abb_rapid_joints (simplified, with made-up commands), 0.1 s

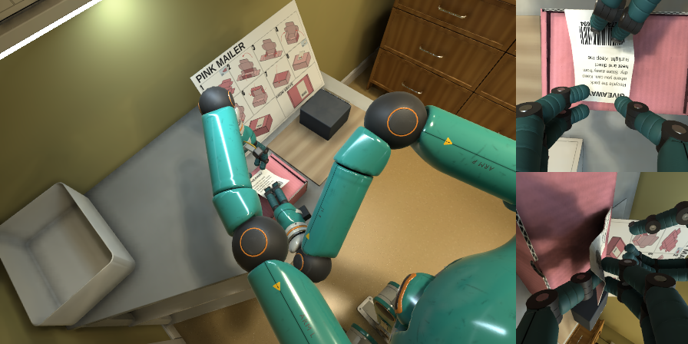R joints 136 14 -110 103 59 -102 124, 524 25 116, 83 -36 -43, 51 14 85, 0, tips 0 -7 145, 12 7 147, -12 6 147. L joints 118 19 -64 25 92 -106 -55, 611 24 126, -25 -6 -97, -4 100 -5, 26, tips 0 22 146, 12 -21 146, -12 -21 146. Torso joints 389. Base. Camera 291 210 792, 40 -25 -88, -68 -73 -10
T_ROB_R: MoveAbsJ [135.8,14.1,-109.7,102.7,59.1,-101.6,124.1], v10, fine, tool0;
T_ROB_R: g_MoveTo 0.0;
T_ROB_R: Set_thumb [0.0,-7.1,145.4];
T_ROB_R: Set_index [11.5,7.1,147.0];
T_ROB_R: Set_middle [-11.5,5.7,147.1];
T_ROB_L: MoveAbsJ [117.9,18.6,-63.6,25.3,91.6,-106.3,-54.5], v10, fine, tool0;
T_ROB_L: g_MoveTo 25.5;
T_ROB_L: Set_thumb [0.0,21.9,145.5];
T_ROB_L: Set_index [11.5,-20.6,146.4];
T_ROB_L: Set_middle [-11.5,-20.8,146.3];
Set_torso [388.9];
Set_base [0.0,0.0,0.0];

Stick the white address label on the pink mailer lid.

T_ROB_R: MoveAbsJ [134.7,13.9,-109.7,102.0,59.0,-100.9,123.8], v80, fine, tool0;
T_ROB_R: Set_thumb [0.0,-3.6,144.3];
T_ROB_R: Set_index [11.5,3.8,145.3];
T_ROB_R: Set_middle [-11.5,2.9,145.8];
T_ROB_L: MoveAbsJ [114.8,20.9,-62.9,32.3,91.5,-105.0,-50.7], v300, fine, tool0;
T_ROB_L: g_MoveTo 25.9;
T_ROB_L: Set_thumb [0.0,22.0,145.5];
T_ROB_L: Set_index [11.5,-21.0,146.5];
T_ROB_L: Set_middle [-11.5,-21.4,146.3];
Set_base [0.0,-0.2,0.0];
